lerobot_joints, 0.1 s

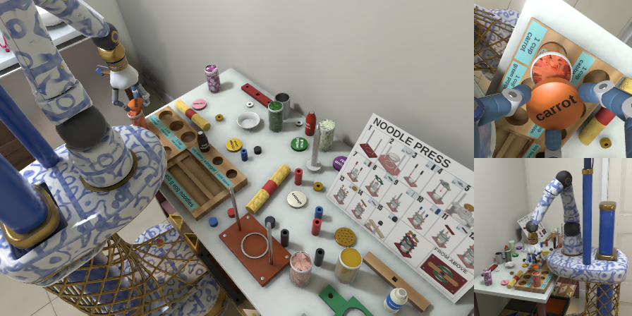R joints -94 13 -48 140 18 32 31, 254 215 162, 1 0 -100, 100 0 1, 50, tips 0 -32 146, 31 18 146, -27 16 146. Torso joints 565. Base. Camera 31 -720 878, 34 54 -77, 77 -63 -10
{"j1.pos": -93.6, "j2.pos": 13.4, "j3.pos": -48.4, "j4.pos": 139.7, "j5.pos": 18.1, "j6.pos": 32.2, "j7.pos": 30.6, "grip.pos": 35, "thumb_x.pos": 0.0, "thumb_y.pos": -32.0, "thumb_z.pos": 146.2, "index_x.pos": 30.7, "index_y.pos": 17.6, "index_z.pos": 145.9, "middle_x.pos": -26.8, "middle_y.pos": 15.8, "middle_z.pos": 146.1, "t1.pos": 564.6, "forward.pos": 0.0, "left.pos": 0.0, "turn_left.pos": 0.0}

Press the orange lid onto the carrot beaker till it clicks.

{"j1.pos": -93.7, "j2.pos": 15.6, "j3.pos": -45.2, "j4.pos": 138.9, "j5.pos": 21.8, "j6.pos": 31.2, "j7.pos": 30.8, "grip.pos": 24, "thumb_x.pos": 0.0, "thumb_y.pos": -10.9, "thumb_z.pos": 138.3, "index_x.pos": 5.5, "index_y.pos": 1.3, "index_z.pos": 134.9, "middle_x.pos": -1.7, "middle_y.pos": 0.7, "middle_z.pos": 133.9, "t1.pos": 564.6, "forward.pos": -0.1, "left.pos": 0.0, "turn_left.pos": 0.0}
